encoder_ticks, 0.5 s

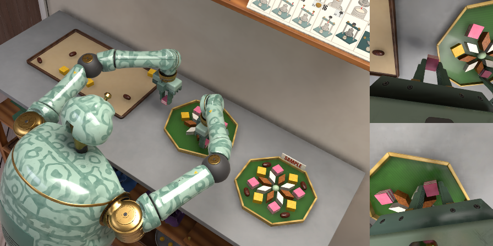R joints 122 18 -102 69 -110 104 100, 659 -114 27, 0 0 -100, -99 -11 0, 35. L joints 125 17 -95 64 142 -117 93, 661 112 94, 0 1 -100, 11 -99 0, 26. Torso joints 121. Base. Camera -279 -751 1377, 52 42 -74, 69 -72 8
3435,2256,890,2828,798,3234,3184,35,3475,2236,966,2777,3663,714,3108,26,121,0,0,2048

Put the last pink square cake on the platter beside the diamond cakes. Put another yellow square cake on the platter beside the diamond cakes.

3480,2253,888,2810,813,3279,3146,35,3474,2233,966,2775,3663,714,3107,25,121,0,0,2048
